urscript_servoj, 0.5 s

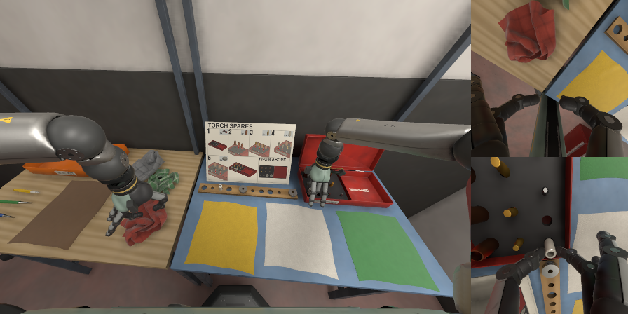R joints 101 45 -124 87 -68 13 -45, 538 -344 60, -10 1 -99, -99 7 10, 13, tips 0 -15 144, 23 81 144, 0 16 146, -23 79 145. L joints 132 58 -129 141 -74 12 -77, 362 274 194, 0 1 -100, 44 -90 -1, 28, tips 0 24 129, 23 -102 129, 0 -22 131, -23 -103 129. Torso joints 791. Base. Head 0 45. Camera 136 0 670, 70 0 -71, 0 -100 0
servoj([1.7547, 0.7829, -2.1641, 1.5126, -1.1881, 0.2251, -0.7922]) # right
rq_move(229) # right
set_thumb([0.000, -0.015, 0.144]) # right
set_index([0.023, 0.081, 0.144]) # right
set_middle([0.000, 0.016, 0.146]) # right
set_ring([-0.023, 0.079, 0.145]) # right
servoj([2.3028, 1.0164, -2.2453, 2.4532, -1.2834, 0.2054, -1.3455]) # left
rq_move(198) # left
set_thumb([0.000, 0.024, 0.129]) # left
set_index([0.023, -0.102, 0.129]) # left
set_middle([0.000, -0.022, 0.131]) # left
set_ring([-0.023, -0.103, 0.129]) # left
set_torso([0.791])
set_base([0.000, 0.000, 0.0000])
set_head([0.0002, 0.7855])

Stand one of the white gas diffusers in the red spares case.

servoj([1.7434, 0.7795, -2.1651, 1.5053, -1.1792, 0.2208, -0.7939]) # right
rq_move(255) # right
set_thumb([0.000, -0.010, 0.143]) # right
set_index([0.023, 0.082, 0.144]) # right
set_middle([0.000, 0.005, 0.142]) # right
set_thumb([0.000, 0.025, 0.129]) # left
set_base([0.000, 0.000, -0.0005])
